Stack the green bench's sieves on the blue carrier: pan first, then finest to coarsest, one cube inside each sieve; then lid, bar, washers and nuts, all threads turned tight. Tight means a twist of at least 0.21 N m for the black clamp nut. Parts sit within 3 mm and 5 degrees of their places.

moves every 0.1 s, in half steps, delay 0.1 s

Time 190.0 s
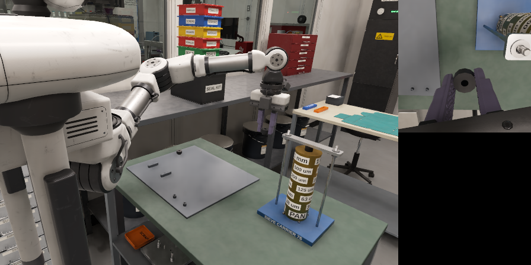C522 R556576453500600500583500445025e468536457

R572436443500494500500
R581460435501496499500
R587480432501496499500
R590492430501496499500
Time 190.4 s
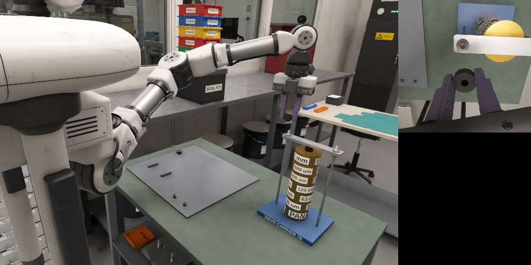C522 R570562442500600500585500448025e484530446

R591498428501494499500
R587502432
R578506440500496497500
R559516455
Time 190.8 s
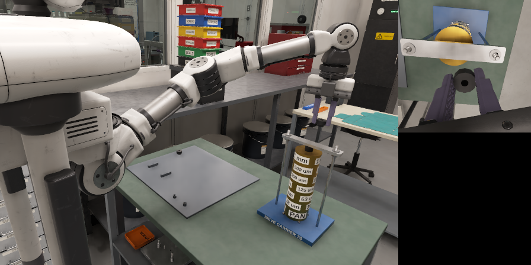C522 R589561427499600500587501451025e503532431

R535528473
R518528490
R506516497
hold
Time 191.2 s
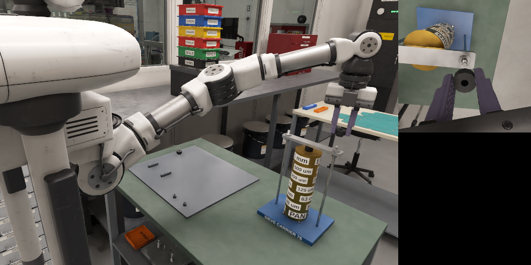C522 R597566421500600500588500452025e511535423

hold
hold
R500502503
R500508503
R500512503
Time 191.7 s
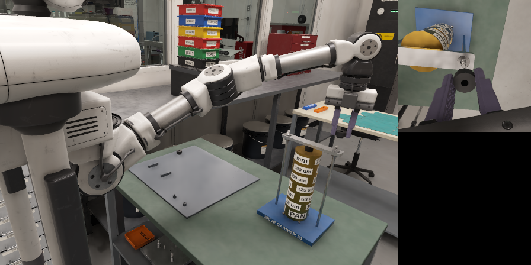C522 R597566421500600500588500452025e511535423

R500512500
R501512501
R500512503
R500512503
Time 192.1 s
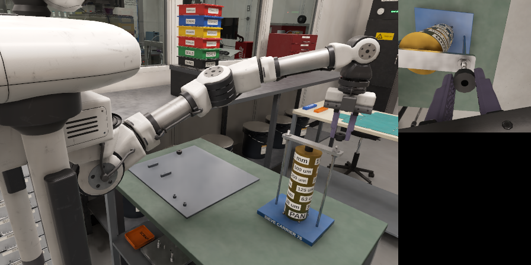C522 R597569421500600500588500452025e511536425

R500512503
R500512500
R500512500
R500510500
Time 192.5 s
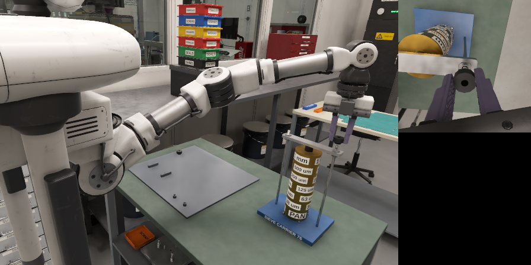C522 R597571421500600500588500452025e510537426

R500512500
R500512500
R500512500
R500512500
